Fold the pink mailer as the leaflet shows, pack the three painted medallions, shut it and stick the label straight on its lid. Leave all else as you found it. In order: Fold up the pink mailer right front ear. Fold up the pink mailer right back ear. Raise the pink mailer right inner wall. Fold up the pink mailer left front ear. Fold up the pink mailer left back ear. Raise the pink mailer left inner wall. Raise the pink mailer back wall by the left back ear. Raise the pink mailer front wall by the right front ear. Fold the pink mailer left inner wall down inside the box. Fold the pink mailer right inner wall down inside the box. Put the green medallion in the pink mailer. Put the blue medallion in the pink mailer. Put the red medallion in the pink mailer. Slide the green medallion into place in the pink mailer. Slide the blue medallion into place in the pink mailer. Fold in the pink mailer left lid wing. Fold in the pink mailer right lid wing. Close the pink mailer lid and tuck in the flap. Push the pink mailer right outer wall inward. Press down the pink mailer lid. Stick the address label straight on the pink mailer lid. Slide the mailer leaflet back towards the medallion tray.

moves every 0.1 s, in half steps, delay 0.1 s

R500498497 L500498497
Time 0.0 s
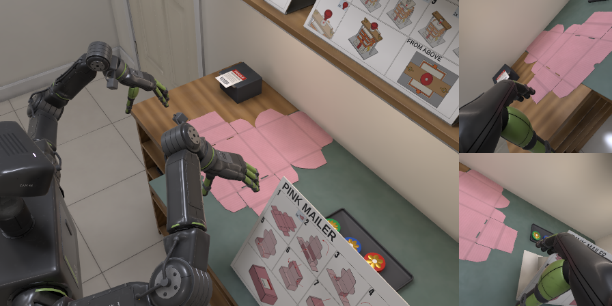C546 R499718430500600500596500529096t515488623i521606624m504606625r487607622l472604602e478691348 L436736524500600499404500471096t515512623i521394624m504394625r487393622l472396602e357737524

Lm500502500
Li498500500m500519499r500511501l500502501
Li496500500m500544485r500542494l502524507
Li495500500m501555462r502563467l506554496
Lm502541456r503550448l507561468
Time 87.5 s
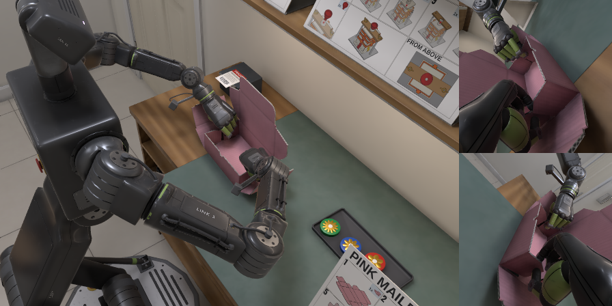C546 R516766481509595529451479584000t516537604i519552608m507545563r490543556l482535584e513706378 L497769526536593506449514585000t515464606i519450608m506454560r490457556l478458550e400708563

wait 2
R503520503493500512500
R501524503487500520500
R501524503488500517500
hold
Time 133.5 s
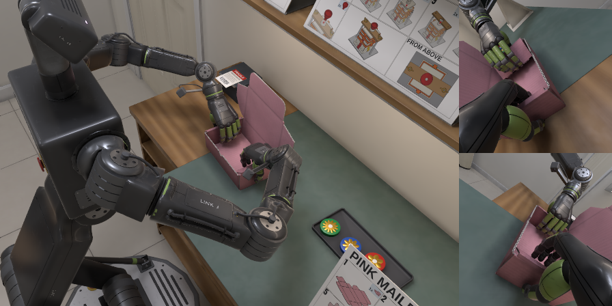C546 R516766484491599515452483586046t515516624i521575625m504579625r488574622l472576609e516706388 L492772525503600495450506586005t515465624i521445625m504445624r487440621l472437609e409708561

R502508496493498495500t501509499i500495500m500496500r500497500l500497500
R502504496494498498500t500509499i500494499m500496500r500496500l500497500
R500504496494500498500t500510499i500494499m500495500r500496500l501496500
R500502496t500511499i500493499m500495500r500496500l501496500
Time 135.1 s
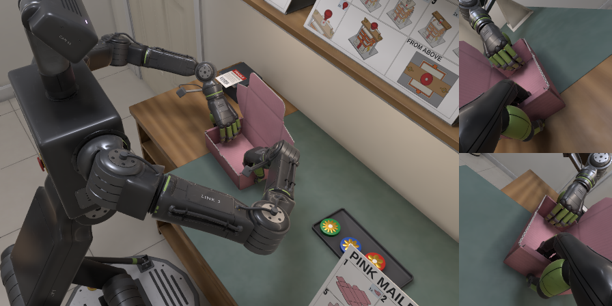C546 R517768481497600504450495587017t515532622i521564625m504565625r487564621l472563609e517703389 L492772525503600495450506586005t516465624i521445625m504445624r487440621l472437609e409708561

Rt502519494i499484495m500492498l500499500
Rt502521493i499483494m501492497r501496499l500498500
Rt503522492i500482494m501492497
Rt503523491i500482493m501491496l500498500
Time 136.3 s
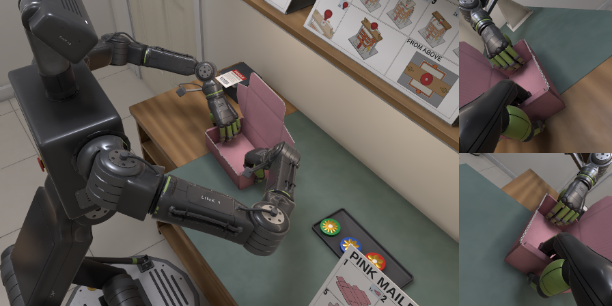C546 R518770480498600505451495587007t515536622i522557624m505558623r488559620l472558609e516704389 L491768524503600495450505586009t515468625i521444625m504443624r487439621l472436609e408706562

Rt502520493i498487495r500498500l500501500 L496394494500498500500t500514499i500484500m500488500r500487501l499486500e495450522
L496398489500492500500t500528498i500478501m500476501r500474501l498476501
Rt502519493l501499500 L494430478501480498500t501535499i500466501m500471502r500472502l499471497
L494468469499470497500t500532498i500465499m500468501r500475501l500478494
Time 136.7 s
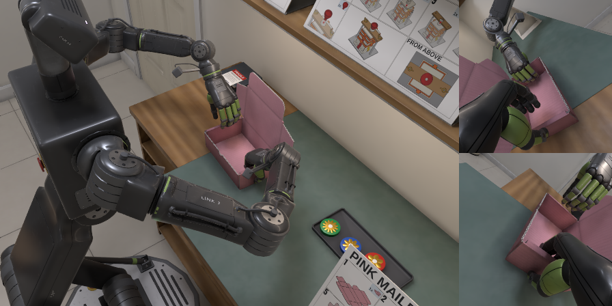C546 R518770480497600505451494587006t515537622i521557624m505558623r488559621l473559609e516704389 L491748522504600496444506582060t515494624i521418626m504420626r487414623l470410609e406697566

Rr500497499l500499500 L494490465498464499500t500517499m500478500r500483499l502488495
L496494463499462497500t500507499m500484499r500488499l501492496
L496496463499462497500r500492499
R496510500 L494496463499462497500t500501500
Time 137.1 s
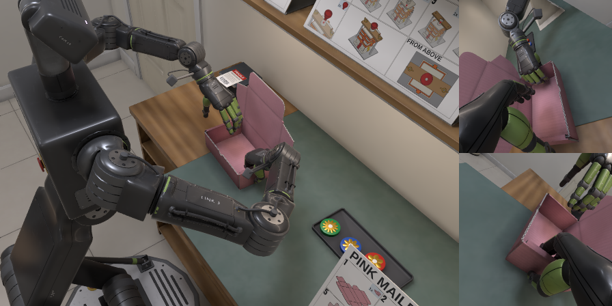C546 R518770481497600505450494587006t515537622i521557624m505558623r487558620l472558609e516704389 L490746514507600497424507564096t515512623i521394624m504395626r487395622l472397603e403697567

L495494461499462497500
L495494461499462497500
L496496463499460497500
L496496463499460497500
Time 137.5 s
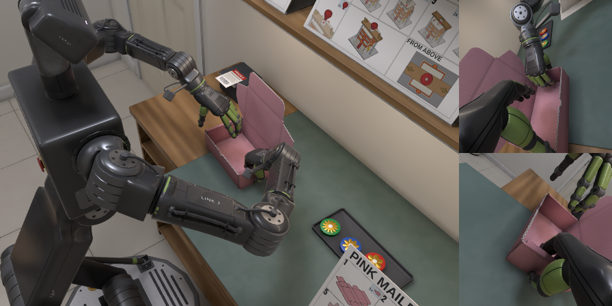C546 R518770481497600505450494587006t515537622i521557624m505558623r487558620l472558609e516704389 L489745506508600498410508544096t515513623i521394624m504394625r487393622l472397603e404699566

L496494463498462495500
L496494463500462496500
L494494463499462497500
L495492461499462497500
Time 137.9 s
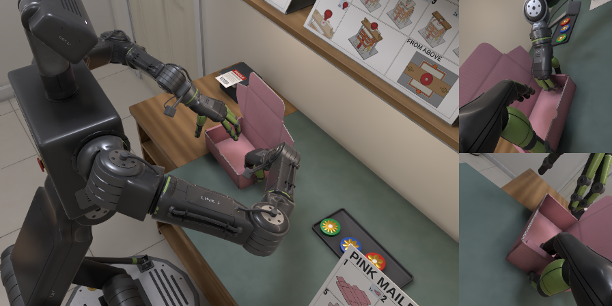C546 R518770481497600505450494587006t515537622i521557624m505558623r487558620l472558609e516704389 L488744498511599500402511516096t515513623i521394624m504394625r487393622l472397603e409706562

L495494461499462497500
L494494463499462497500
L494496463499462497500
Rt502518494m499497499l501499500 L495496461499464497500e559526445
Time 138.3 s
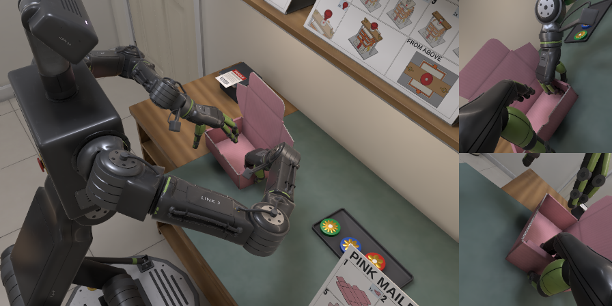C546 R518770481497600505450494587005t515537622i521557624m505558623r487558620l472558609e516704389 L488743489512599503402513484096t515513623i521394624m504394625r487393622l472396603e422716550

L496496459499464497500
L499498456501464498500
L516510439501474498500
L533522423500486500500
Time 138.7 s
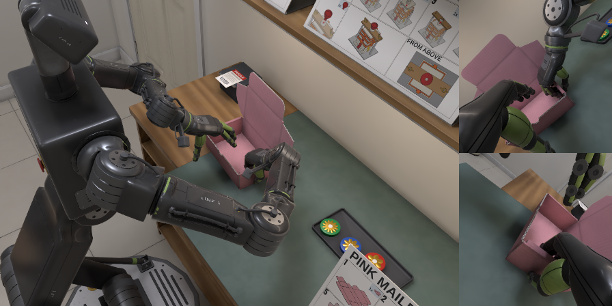C546 R518770480497600505450494587006t515537622i521557624m504558623r487558620l473558609e516704389 L489743478513599505409514461096t515513623i521394624m504394625r487393622l472396603e435722535

L537532429e542512429
L530534446e526508450
L515522471e511506474
L502508490
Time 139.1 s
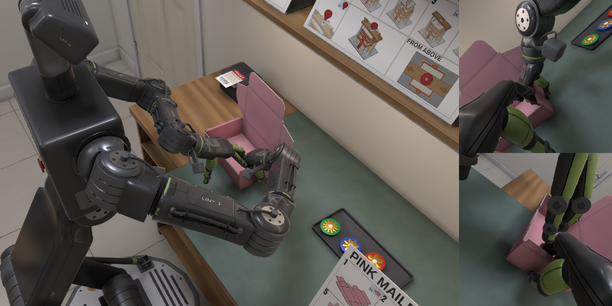C546 R518770480497600505450494587005t515537622i521557624m504558623r487558620l473558609e516704389 L495750466512599506410513459096t515513623i521394624m504394625r487393622l472396603e441724523

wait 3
Rt502517493l499499499
hold
L497498503
hold
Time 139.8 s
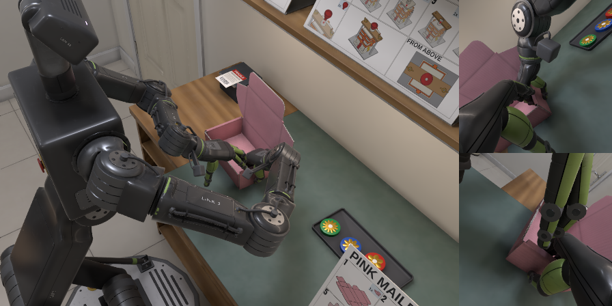C546 R518770480497600505450494587005t515537622i521557624m504558623r487558620l472558608e516704389 L495750466512599506410514459096t515513623i521394624m504394625r487393622l472396603e441724523

hold
hold
Rt501514495i499491496m501498499r501498500 L499514502
Rt500509497i500493497m501499500 L499532502
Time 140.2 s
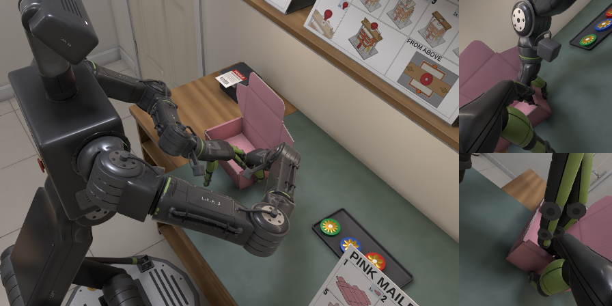C546 R518770480497600505450494587005t515537622i521557624m504558623r488558620l472558608e516704389 L495751466512599506410514459096t515513623i521394624m504394625r487393622l472396603e441725523

R495512502t500506498i500495498m501500500r500499500 L498536504
R495514502t500505499i500494498l501499500e500500504 L498528504500502500500
R496516500t501505500i499496499m500501501 L498524504499502502500
R497512501t501507499i500496499m499500501l500501501 L497530503498500506500
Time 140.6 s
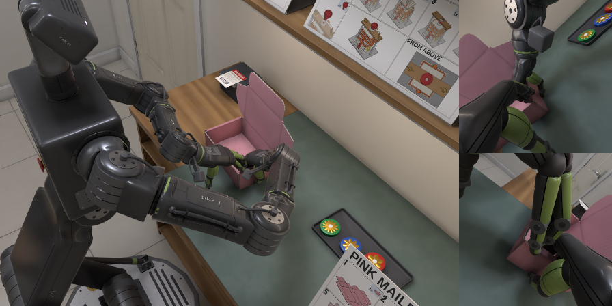C546 R518771481498600505451494587007t514535623i521555623m505558623r488557621l473557608e517704390 L495756466514599506410515460096t515513623i521394624m503393624r487393622l472396603e439727524

Rr500501500 L498536506494500513500
Ri500497500m500498500 L501540507492500518500
R497512501l500499500 L502546510490500524500m502503503
Rt502507498m500499500 L500554509488500528500m502504505e491506505
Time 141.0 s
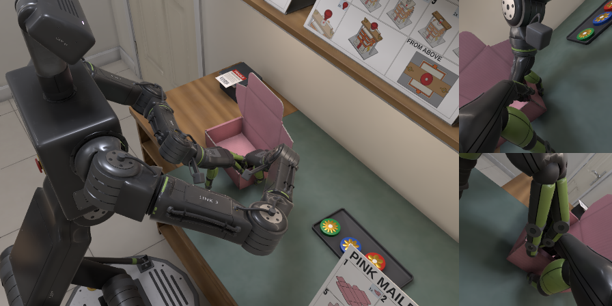C546 R518771481498600506451494587006t514535623i521555624m504557624r488558621l472558609e517704390 L495757466512599505410513459096t515513623i521394624m503391621r487393622l472396603e438727523

R497514501 L500554511488500528500
R506504502499500502500 L505502504500500500500t500499500i500501500m502508507r500501500
L507502503500500500500m502509508
Li500501500
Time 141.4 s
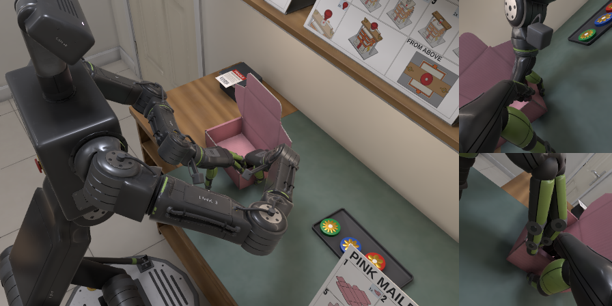C546 R518771481497600506451494587006t515535623i521555624m504557624r488558621l472558609e517704390 L497757466516599506411517459096t515511623i521395624m505395626r487394622l472396603e439727524

L496508500m500502501
hold
Rm500498500r500501501l500499500
Lm500506500
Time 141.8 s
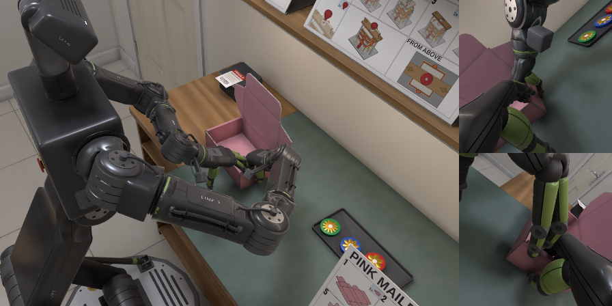C546 R518771481497600506451494587006t515535623i521556624m504557624r488558621l472558609e517704390 L497757466514599505410515459096t515511623i521396624m505392626r487394622l472396603e439727524

hold
Rr500499500 Lm499507501
Lm499508501
Lm499509502
hold
Lm499510502
